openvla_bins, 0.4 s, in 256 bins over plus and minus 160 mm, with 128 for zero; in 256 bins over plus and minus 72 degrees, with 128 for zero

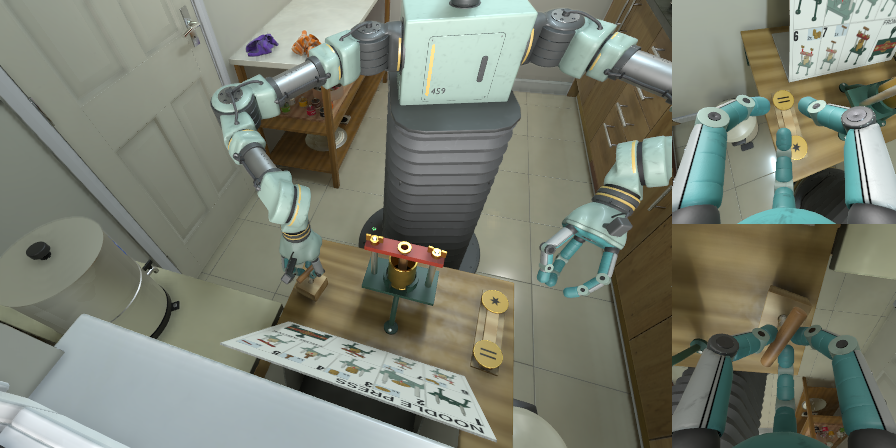R -69 111 801, 8 63 77, -74 -48 47, 14, tips 0 -16 147, 12 9 146, -11 9 146. L 394 102 591, -48 86 19, -87 -45 -20, 34, tips 0 25 147, 22 -12 147, -22 -13 147. Base. Camera 774, -8 -63 -77

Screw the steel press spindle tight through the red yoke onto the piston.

126 102 99 128 127 127 1 128 128 128 128 128 128 128 128 128 128 128 128 128 128 128 62 128 128 128 128 128 128 128 128 128 128 128 128
